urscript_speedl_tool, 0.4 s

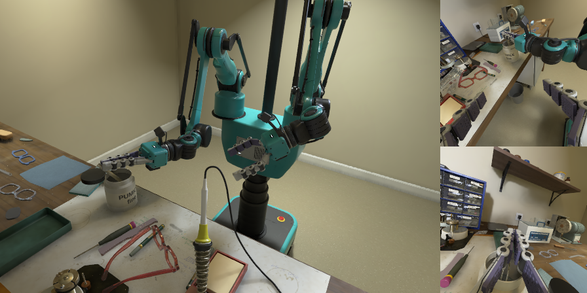R -286 408 639, -76 -10 -64, -64 0 77, 2. L 50 414 671, -86 50 -7, -8 0 100, 116. Camera 547, 2 47 88, 100 -4 0

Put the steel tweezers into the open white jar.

speedl(in_tool([-0.034, 0.001, -0.014, 0.00, 0.00, 0.00]), a=5) # right
rq_move(255) # right
speedl(in_tool([0.000, 0.000, 0.000, 0.00, 0.00, 0.00]), a=5) # left
rq_move(0) # left
